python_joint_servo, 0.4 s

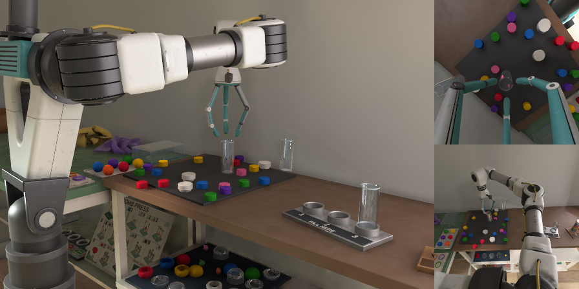R joints 103 9 -89 64 -85 94 124, 616 76 137, 0 0 -100, -36 93 0, 51, tips 0 -32 200, 28 16 199, -28 16 199. Torso joints 269. Base. Camera -294 -916 388, 64 73 -21, 75 -66 0
arm.servo_j([1.792, 0.163, -1.559, 1.115, -1.488, 1.644, 2.158])
arm.gripper.move(0.051)
arm.move_thumb(0.000, -0.032, 0.200)
arm.move_index(0.028, 0.016, 0.199)
arm.move_middle(-0.028, 0.016, 0.199)
torso.move(0.269)
base.move(0.000, 0.000, 0.000)

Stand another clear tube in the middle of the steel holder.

arm.servo_j([1.760, 0.164, -1.573, 1.118, -1.508, 1.612, 2.157])
